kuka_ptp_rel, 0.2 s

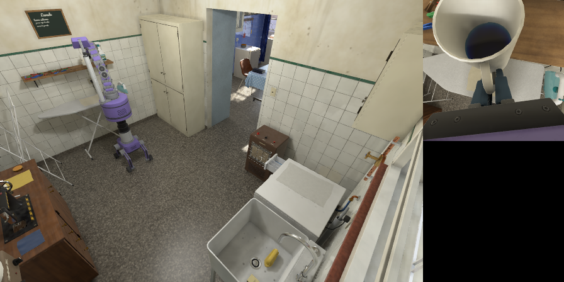R joints 19 5 -5 16 30 23 143, 620 -23 1423, 53 21 -82, 34 -94 -2, 13. Torso joints 190. Base. Camera -2510 758 2241, 54 -56 -63, -71 -70 1

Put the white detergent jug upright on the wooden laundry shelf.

PTP_REL {A1 -0.06, A2 -0.04, A3 -0.07, A4 0.03, A5 0.05, A6 -0.02, A7 0.08}
GRIP(0.0)
SET_base({forward 12.1, left -7.8, turn_left -1.44})
